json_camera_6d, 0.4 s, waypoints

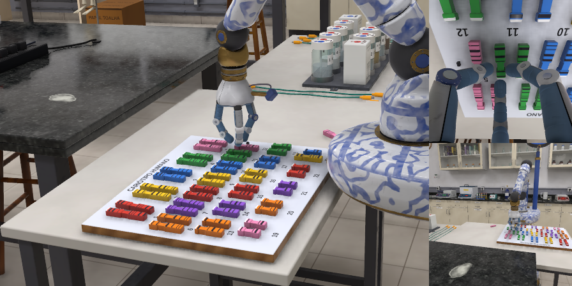R 54 -11 1691, 6 93 36, -80 26 -54, 19, tips 0 -19 146, 15 8 145, -15 8 145. Base. Camera 1506, -5 -93 -35
{"arm": {"position": [0.054, -0.011, 1.691], "rotation": [0.597, 0.261, -0.759, -0.800, 0.262, -0.540], "gripper": 0.019, "thumb": [0.000, -0.019, 0.146], "index": [0.015, 0.008, 0.145], "middle": [-0.015, 0.008, 0.145]}, "base": [0.000, 0.000, 0.000]}

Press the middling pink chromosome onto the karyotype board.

{"arm": {"position": [0.052, -0.017, 1.689], "rotation": [0.598, 0.260, -0.758, -0.799, 0.262, -0.541], "gripper": 0.041, "thumb": [0.000, -0.029, 0.147], "index": [0.025, 0.014, 0.147], "middle": [-0.025, 0.014, 0.146]}, "base": [0.000, 0.000, 0.000]}
